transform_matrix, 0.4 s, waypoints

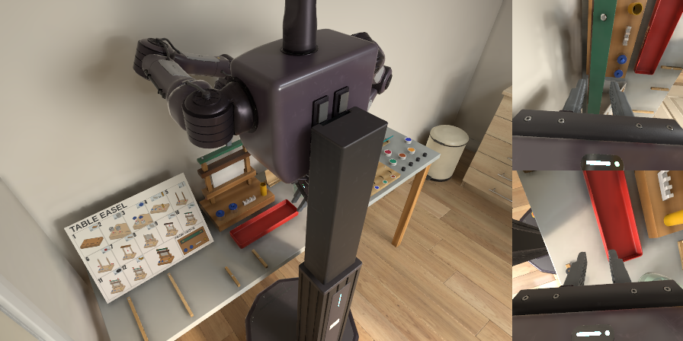R 162 -106 884, 23 30 -93, 96 -21 17, 32. L 452 11 1080, 1 16 -99, -100 0 -1, 36. Base. Camera -462 453 1797, 64 -40 -66, -57 -82 -7
right matrix: 0.145 0.962 0.232 0.162 0.930 -0.213 0.300 -0.106 0.338 0.172 -0.925 0.884; gripper: 0.032
left matrix: 0.001 -1.000 0.007 0.452 -0.988 0.000 0.157 0.011 -0.157 -0.007 -0.988 1.080; gripper: 0.036
base: 0.000 0.000 0.000

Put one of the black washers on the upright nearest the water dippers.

right matrix: -0.004 1.000 -0.004 0.099 1.000 0.004 0.000 -0.133 0.000 -0.004 -1.000 0.819
